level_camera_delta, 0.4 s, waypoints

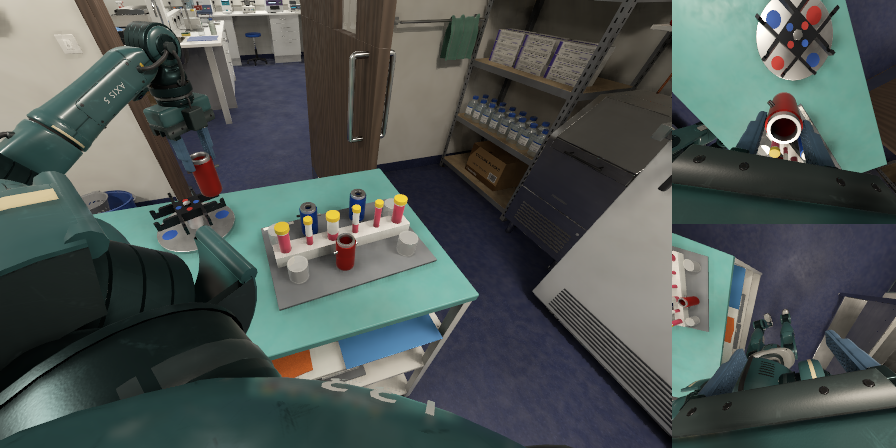R 312 -7 13, 0 100 0, 74 0 -67, 110. L -297 288 515, 0 100 0, 44 -1 90, 47. Base. Head 42 43. Camera 548, 0 68 73, 100 0 0

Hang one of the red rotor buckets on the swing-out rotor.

R500500500 L429536506500477500489 B500500500 E499500
